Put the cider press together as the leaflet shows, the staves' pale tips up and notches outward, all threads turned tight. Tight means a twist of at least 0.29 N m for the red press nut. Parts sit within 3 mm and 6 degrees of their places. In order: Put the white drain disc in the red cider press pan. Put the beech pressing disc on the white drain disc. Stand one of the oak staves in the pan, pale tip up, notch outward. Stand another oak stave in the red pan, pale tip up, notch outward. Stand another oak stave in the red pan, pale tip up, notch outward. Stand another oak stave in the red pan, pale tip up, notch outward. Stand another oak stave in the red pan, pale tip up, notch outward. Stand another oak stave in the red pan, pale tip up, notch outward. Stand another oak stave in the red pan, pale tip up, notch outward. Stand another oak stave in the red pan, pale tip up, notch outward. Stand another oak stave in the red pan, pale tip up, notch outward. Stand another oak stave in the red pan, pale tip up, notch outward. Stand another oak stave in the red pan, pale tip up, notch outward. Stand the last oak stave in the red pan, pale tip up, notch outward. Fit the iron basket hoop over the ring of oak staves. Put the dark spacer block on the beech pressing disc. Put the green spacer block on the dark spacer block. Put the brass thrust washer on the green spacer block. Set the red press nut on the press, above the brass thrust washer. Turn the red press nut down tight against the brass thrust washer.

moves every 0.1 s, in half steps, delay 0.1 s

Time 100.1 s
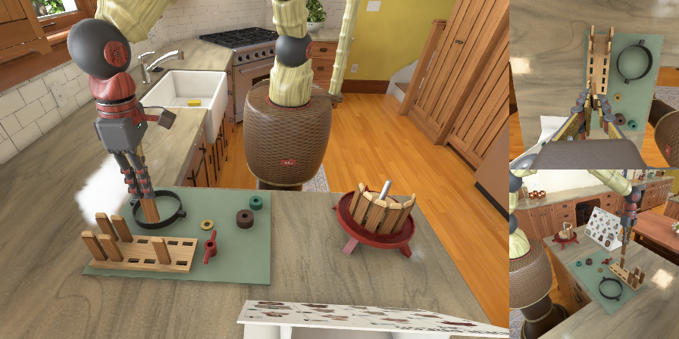C538 R445595354499600499492501600010e496476438

R638486524500464497500
R637486525502462496500
R637486525503462497500
R640486526502462499500
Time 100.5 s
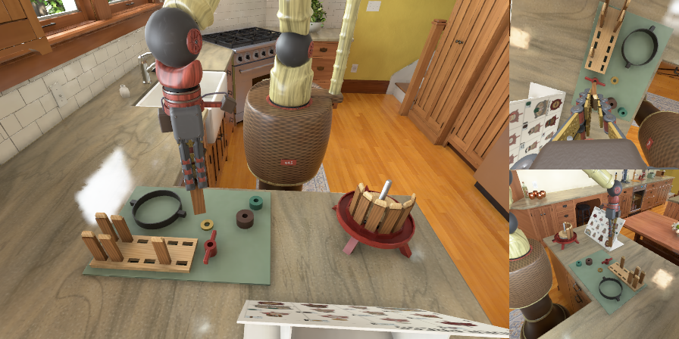C538 R473592359499600500467500594010e510467446

R640484526500462497500
R640484526500462497500
R640486526502462499500
R640488526502460499500
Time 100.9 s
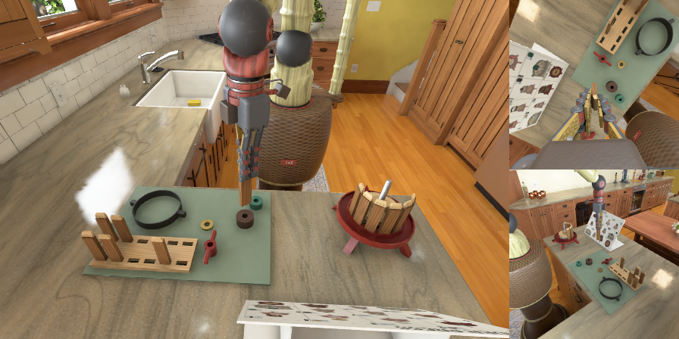C538 R500589364499600500443500582010e523461454

R640486526502460499500
R640484526500462497500
R641484524500462497500
R641486524500462497500
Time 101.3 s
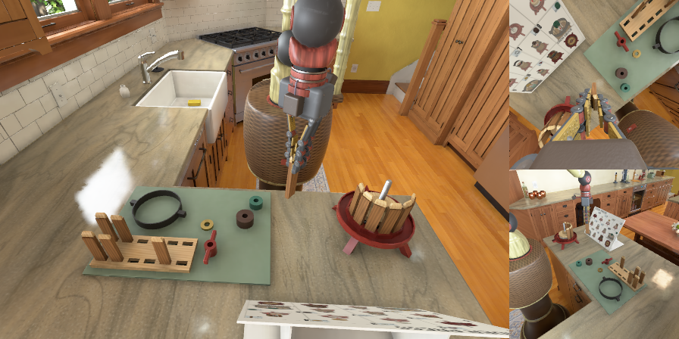C538 R528586368499600500423499564010e533457461

R641486524502462499500
R641486527502462499500
R642486526500460497500
R642486526502462496500
